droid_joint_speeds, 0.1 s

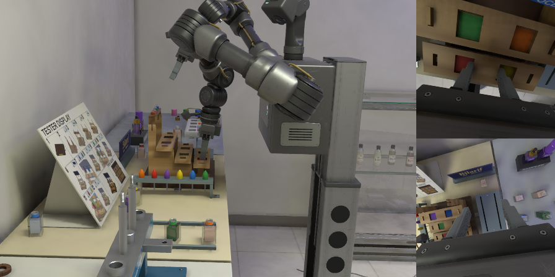R joints 150 44 -114 129 -75 20 -7, 458 -290 334, 42 0 -91, 0 -100 0, 62. L joints 121 -18 -111 121 -56 5 46, 334 -53 85, 15 -1 -99, -1 -100 0, 46. Torso joints 713. Base. Camera 317 1530 529, 0 -97 -24, -100 -1 2

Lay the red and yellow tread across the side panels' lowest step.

[0.00, 0.01, 0.00, 0.00, 0.00, 0.00, -0.01, 0.44, -0.04, -0.03, -0.03, -0.10, 0.00, 0.05, -0.06, 0.67, 0.000, 0.000, 0.000, 0.00]
